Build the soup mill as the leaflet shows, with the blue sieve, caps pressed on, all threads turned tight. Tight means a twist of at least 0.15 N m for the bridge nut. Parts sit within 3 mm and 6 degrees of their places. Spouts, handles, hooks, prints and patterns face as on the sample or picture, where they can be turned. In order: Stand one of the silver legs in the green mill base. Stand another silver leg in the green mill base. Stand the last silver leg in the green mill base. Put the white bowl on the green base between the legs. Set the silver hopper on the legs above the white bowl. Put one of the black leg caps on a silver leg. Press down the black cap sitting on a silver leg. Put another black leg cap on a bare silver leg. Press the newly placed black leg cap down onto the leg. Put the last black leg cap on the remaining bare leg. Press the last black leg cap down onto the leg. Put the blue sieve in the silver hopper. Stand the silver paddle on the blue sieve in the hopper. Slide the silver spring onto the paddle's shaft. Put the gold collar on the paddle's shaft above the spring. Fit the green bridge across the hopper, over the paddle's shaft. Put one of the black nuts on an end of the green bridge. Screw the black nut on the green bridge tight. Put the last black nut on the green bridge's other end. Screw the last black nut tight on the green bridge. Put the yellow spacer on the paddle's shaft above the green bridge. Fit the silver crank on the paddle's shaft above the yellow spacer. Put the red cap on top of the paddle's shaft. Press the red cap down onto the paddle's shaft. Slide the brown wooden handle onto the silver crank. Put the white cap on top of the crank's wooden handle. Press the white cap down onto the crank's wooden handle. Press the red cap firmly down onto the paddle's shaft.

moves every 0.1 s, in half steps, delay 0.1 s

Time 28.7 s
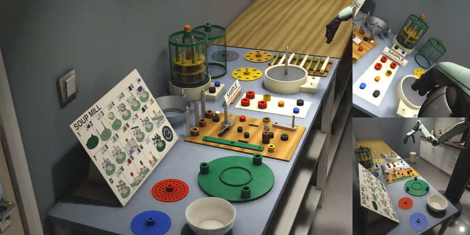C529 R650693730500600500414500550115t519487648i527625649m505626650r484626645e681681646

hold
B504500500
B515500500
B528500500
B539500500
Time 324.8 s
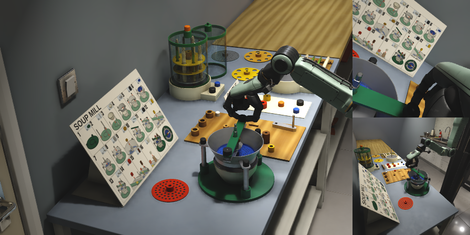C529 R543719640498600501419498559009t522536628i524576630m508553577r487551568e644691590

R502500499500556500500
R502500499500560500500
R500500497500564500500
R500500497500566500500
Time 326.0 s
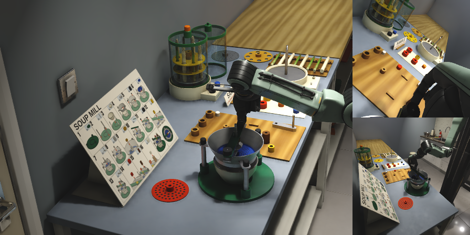C529 R543719639500600503531497595009t522536628i524576630m508553577r487551568e619686592

hold
R498498501
hold
hold
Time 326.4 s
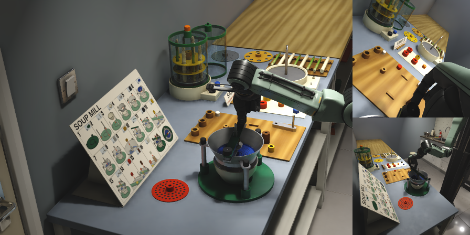C529 R543719639501600503531497595009t522536628i524576630m508553577r487551568e619686592

hold
Rt501505498i500495498
Rt500500499i500499500
Rt500499500i500501500
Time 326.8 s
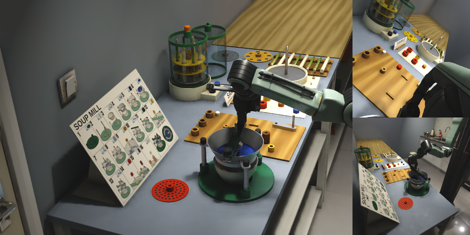C529 R543719639501600503531497595010t522536628i524576630m508553577r487551568e619686592

R500498500500496500500
R501498502500470500500t500499500i500501500
R502498503500440500500t500499499i500501499
R502498503500428500500t500497499i500502499
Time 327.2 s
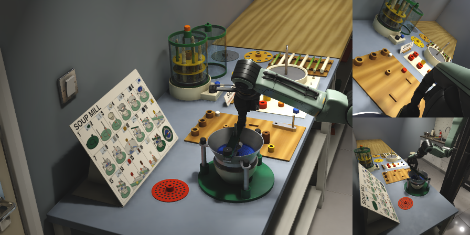C529 R543719639501600503515497599013t522534629i524578631m508553577r487551568e622687592

R501498502498426501500
R500500503498428501500i500501500
R500502503501430502500t500500501i500501501m500499505r500499504
R498502501501434502500t500501501m500499508r500498507
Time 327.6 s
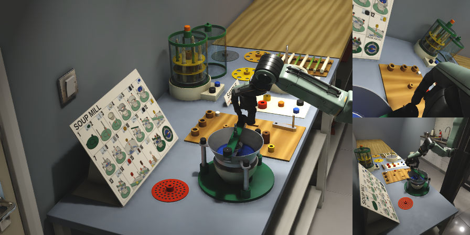C529 R543718640500600502460498592016t522531628i524580630m508553577r487551568e636690591

R498500501500438503500i499501500m500499509r500497508
R500500500498440501500m500500507r500499507
R500500500498444501500m500500505r500500505
R498500501500444503500
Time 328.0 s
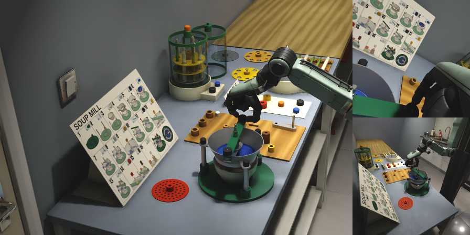C529 R543718640499600501423498563015t522532629i523581630m508552587r487548577e643691590

R497500502501444502500r500500502
R497500500500444500500
R497500500498444501500m500501501
R498502501498440501500
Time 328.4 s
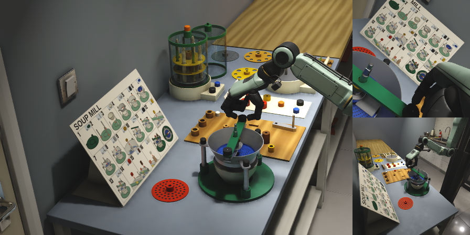C529 R542718640497600501403497525015t522532629i523581630m508552589r487548579e642691592

R498500501499436498500
R497500500499432498500
R497500500500430500500
R497500500500428500500
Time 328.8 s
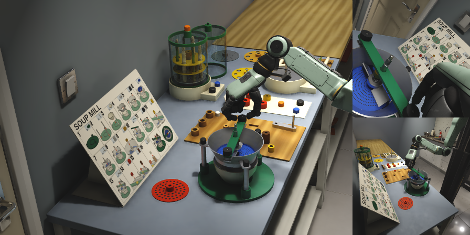C529 R542718640497600499403497474016t522532629i523581630m508553590r487548580e635690600

R499500498499426498500
R499500498499426498500
R498500497499432498500
R499500498499458498500
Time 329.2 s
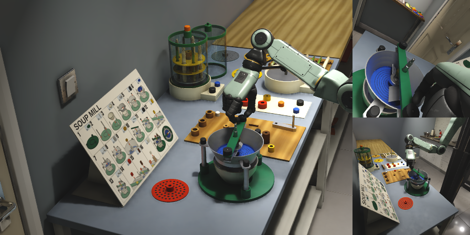C529 R541718640497600498432497427016t522532629i523581630m508553590r487548580e624685611

hold
hold
R502498499
Rt500502500i500499500
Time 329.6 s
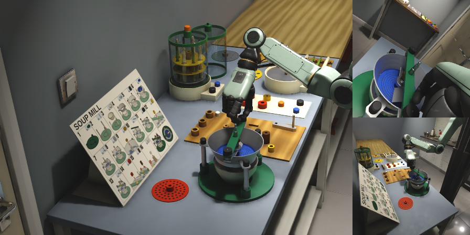C529 R541718639498600498441497419016t522532629i523581630m508553590r487548580e619683614

R499502498t500505500i501496501
R499504498
Rt500499500i501495500
Rt500499499i500498499
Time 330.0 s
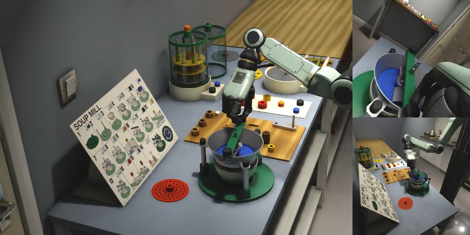C529 R541719639498600498441497419011t522535629i524578631m508553590r487548580e619683614

Rt500504498i500495497m500500497r500500498
R500502500500506500500t501510496i501493496m500499496r500500496
R501502502500532500500t501511496i501492496
R501500502502560499500t502511496i502491496m500500496r500500496
